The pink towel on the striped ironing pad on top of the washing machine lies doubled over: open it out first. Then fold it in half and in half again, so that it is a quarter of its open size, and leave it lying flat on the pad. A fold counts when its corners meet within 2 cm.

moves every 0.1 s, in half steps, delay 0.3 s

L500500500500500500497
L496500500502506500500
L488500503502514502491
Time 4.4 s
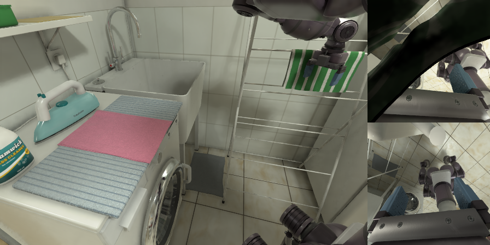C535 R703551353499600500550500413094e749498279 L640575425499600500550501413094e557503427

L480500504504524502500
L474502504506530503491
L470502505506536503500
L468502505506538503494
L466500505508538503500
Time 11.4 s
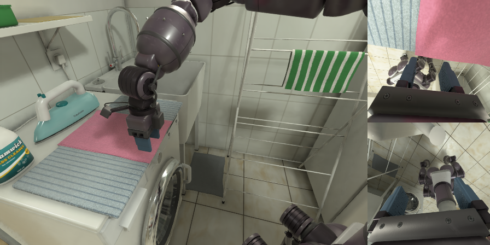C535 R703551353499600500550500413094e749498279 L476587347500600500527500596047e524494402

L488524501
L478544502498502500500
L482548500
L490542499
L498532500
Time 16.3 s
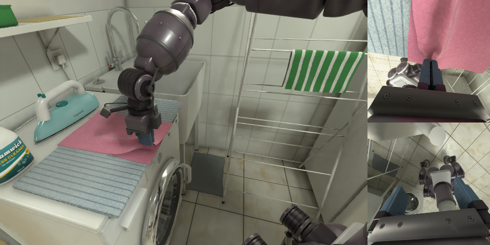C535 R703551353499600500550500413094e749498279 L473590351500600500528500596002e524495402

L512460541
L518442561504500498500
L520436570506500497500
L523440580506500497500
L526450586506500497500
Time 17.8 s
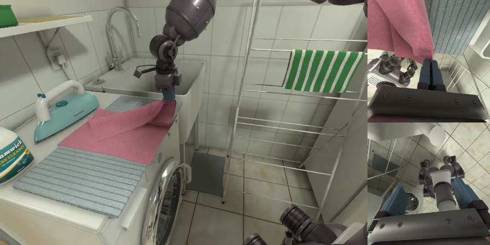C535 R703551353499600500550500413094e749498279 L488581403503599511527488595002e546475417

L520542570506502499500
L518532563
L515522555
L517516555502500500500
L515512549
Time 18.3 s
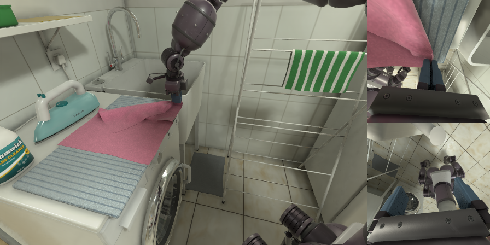C535 R703551353499600500550500413094e749498279 L494593422504599515528485595002e546479418

L512510539502500500512
L506504522
L503502508502500500500
L500500502
hold
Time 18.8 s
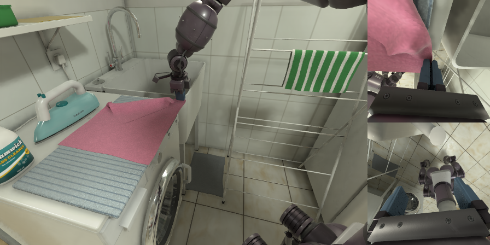C535 R703551353499600500550500413094e749498279 L498597434505599516528484595002e546481419

hold
hold
hold
L500500500500500500512
L498498496
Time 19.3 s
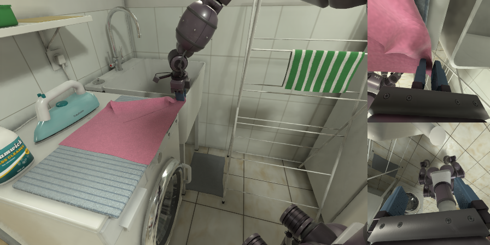C535 R703551353499600500550500413094e749498279 L498597435505599516528483595014e546481419

L497496492500500500510
L497494488
L497492486
L497492486
L497492490
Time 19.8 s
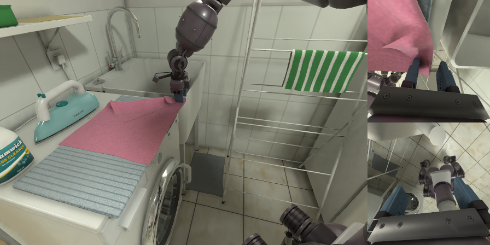C535 R703551353499600500550500413094e749498279 L497596434505599516528483595036e546481419

L503494514
L510498539
L517500555
L517496557
L515476551
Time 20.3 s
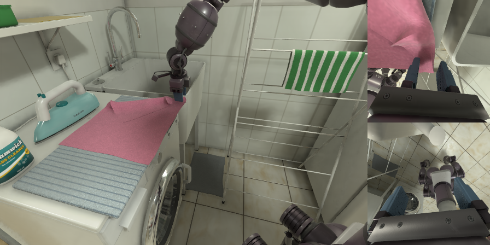C535 R703551353499600500550500413094e749498279 L497594434505599516528483595036e547480419

L509454533
L494438499496500502500
L478436460490500503500
L465446429486500503500
L458460413484500503500
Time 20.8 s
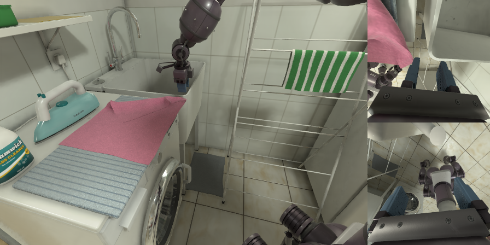C535 R703551353499600500550500413094e749498279 L501588445504599516528483595036e550476420

L453472406482500504500
L451478404482500506507
L447488406
L446496411496500500514
L442502411
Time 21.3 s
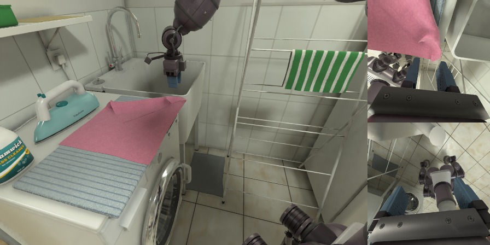C535 R703551353499600500550500413094e749498279 L491576425501600503528497596036e553470420

L440506413500500500511
L440508413
L440506413500498500508
L440506413
L438508415500500500507
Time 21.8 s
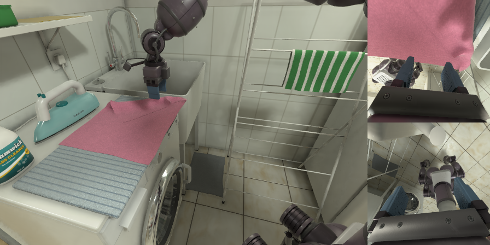C535 R703551353499600500550500413094e749498279 L475576401500600500528500596057e545477417

L440508415
L440508415500500502505e448548457
L444506419
L451508428500500500503
L461504445
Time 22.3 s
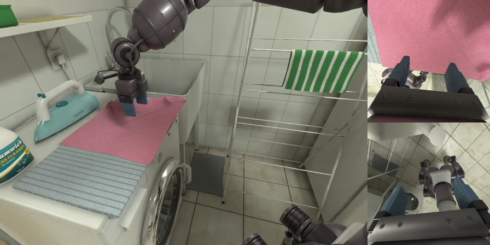C535 R703551353499600500550500413094e749498279 L459578378500600500528500596077e531488408

L474502462
L488500483
hold
hold
L496524502
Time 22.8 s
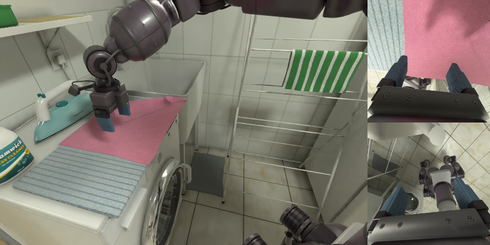C535 R703551353499600500550500413094e749498279 L449579363500600500528500596080e521496397

L490550503
L490566503
L492566503
L496556500
L498544500
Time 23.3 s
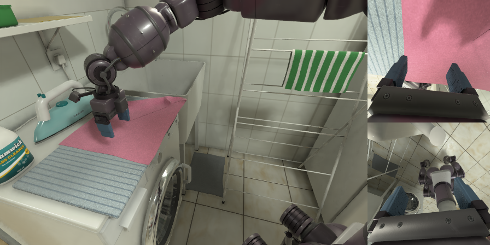C535 R703551353499600500550500413094e749498279 L448586364500600500528500596080e519499395

L500532500
L500524498
L497512488
L493506472
L489506451
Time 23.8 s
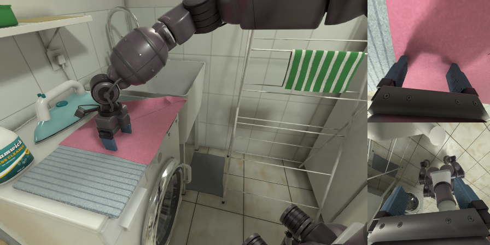C535 R703551353499600500550500413094e749498279 L447598364500600500528500596080e517508391

L488506433
L487506423
L485506421
L485506421
L485506421
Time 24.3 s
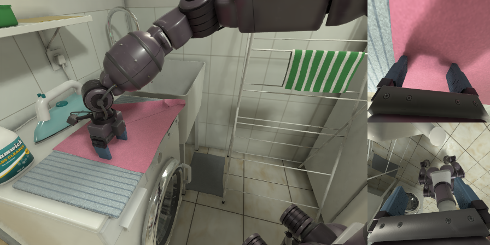C535 R703551353499600500550500413094e749498279 L445598354500600500528500596080e514510386

L485506423
L487506423
L487506425
L488506431
L491506447
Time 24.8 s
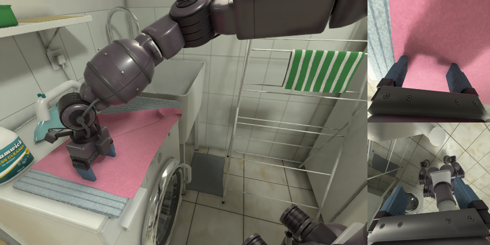C535 R703551353499600500550500413094e749498279 L441599335500600500528500596080e509513373

L495506466
L498506482
L499502490
L499486494
L500466498500500500495
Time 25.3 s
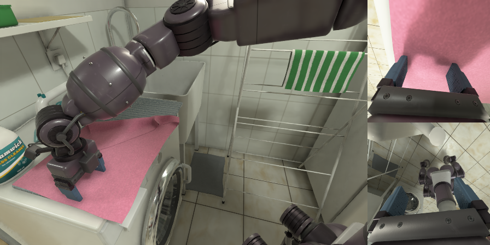C535 R703551353499600500550500413094e749498279 L438599322500600500528500596080e506515362

L499446514500498500496e505478532
L501442532500494500485e510484547
L500454564500490500500e515482559
L498468589500484500480e518472561
L499476597500482500500e522474560
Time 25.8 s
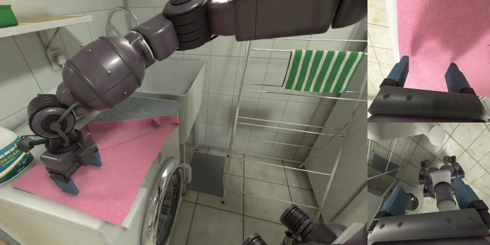C535 R703551353499600500550500413094e749498279 L438591323500600500527500596075e506512365

L500476590498484500489
L499482572500488500500
L496488549500492500500
L500494524
hold
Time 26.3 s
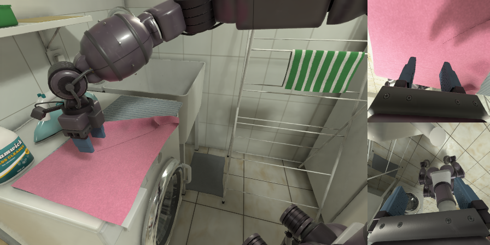C535 R703551353499600500550500413094e749498279 L438582345499600499513501599050e511506380

L500500500
hold
L498504502
L493518515500504500500
L486536527500510500496
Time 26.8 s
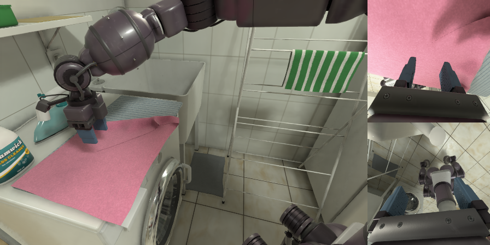C535 R703551353499600500550500413094e749498279 L438581350500600500511500599050e512505383

L481552538502514498500
L482558540502516498500
L487552529500512500500
L493542515
L498532504
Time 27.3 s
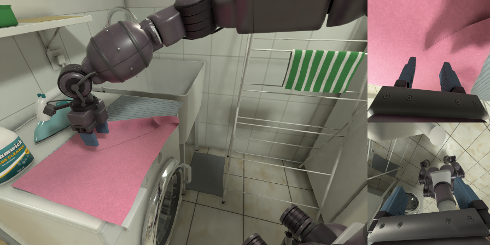C535 R703551353499600500550500413094e749498279 L435590356501600500518500598050e511509381

L498522500
L498512500
hold
hold
hold
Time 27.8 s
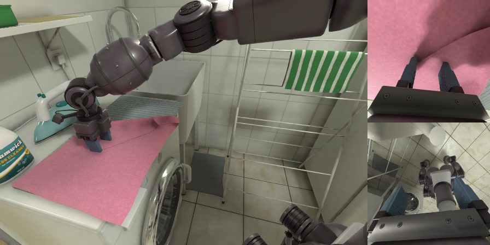C535 R703551353499600500550500413094e749498279 L433598359500600500522500597046e511517376

hold
hold
L500504500500500500490
L500504500500500500490
L500504502500500500490
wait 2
L500504498
L500504498500500500490
L500504498500500500490
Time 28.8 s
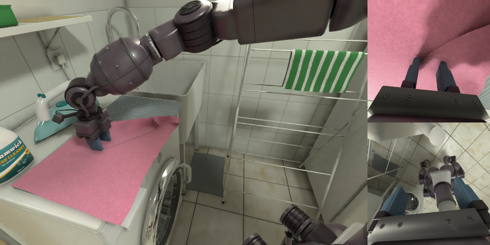C535 R703551353499600500550500413094e749498279 L433598360500600500523500597036e511517376

L500504500500500500490
hold
L500504498500500500503
hold
L502504498500498500493
L502504500
L500504500500500500490
L500504500500500500490
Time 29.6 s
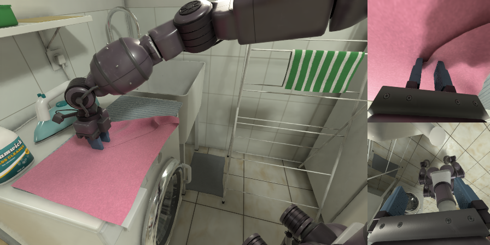C535 R703551353499600500550500413094e749498279 L433598360500600501523499597026e511517376

hold
hold
L502504500500500500491
hold
hold
hold
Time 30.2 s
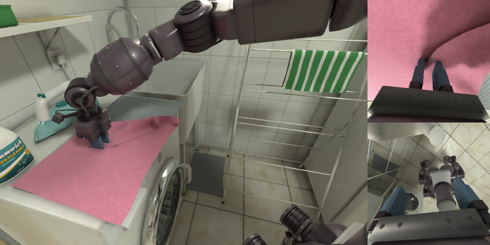C535 R703551353499600500550500413094e749498279 L433598360500600501522499597020e511517376

L500504500500500498494
L500504500500500498494
L502502500
hold
L502500502
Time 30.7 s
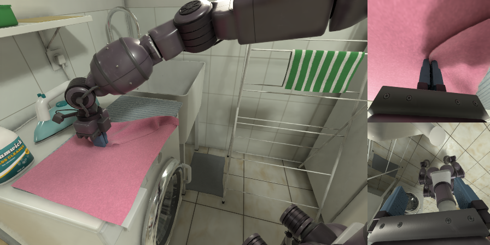C535 R703551353499600500550500413094e749498279 L433598360500600501523499597003e511517376

L500496500
L500494500
L500484504
L503472510
L503464514
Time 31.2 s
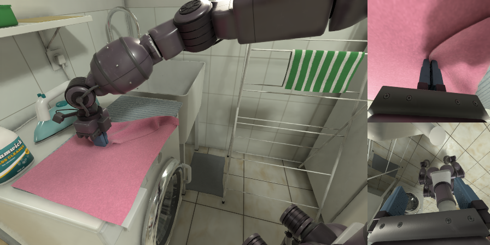C535 R703551353499600500550500413094e749498279 L434598360501600501522499597002e511517376

L503464514
L501476510
L500490504
hold
hold
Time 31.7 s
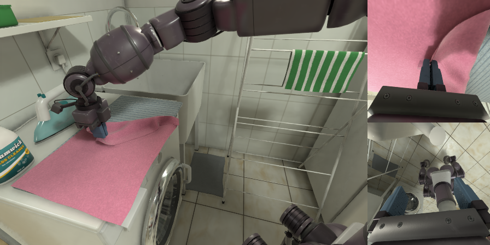C535 R703551353499600500550500413094e749498279 L434590363500600501522499597002e512512381

L497474510500496504500
L494446523501492508500
L491422535503490512500
L492414541503488514500
L487414553503484516500
L486426570506482518500
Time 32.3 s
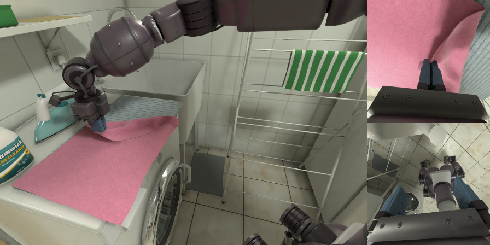C535 R703551353500600500550500413094e749498279 L434584365498600501520500598002e513507385

L484448586508482517500
L483470598508482519500
L483496600508482519500
L485518598508482519500
L486540584508484517500
